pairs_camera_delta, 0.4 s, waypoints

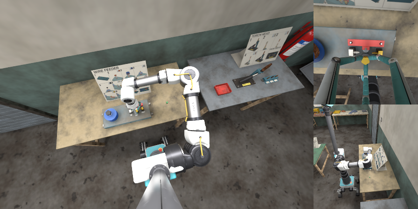R -167 51 929, 0 36 93, 97 21 -8, 19, tips 0 -16 199, 13 8 199, -15 9 199. Base. Camera 975, 0 -36 -93

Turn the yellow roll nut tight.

position x=+0 y=+2 z=-2 rotation rx=-0.1 ry=+21.3 rz=+55.8 grip=+1 thumb thumb_x=+0 thumb_y=+25 thumb_z=-10 index index_x=-31 index_y=-15 index_z=-14 middle middle_x=+30 middle_y=-24 middle_z=-15 | base forward=+0 left=+0 turn_left=+0.0
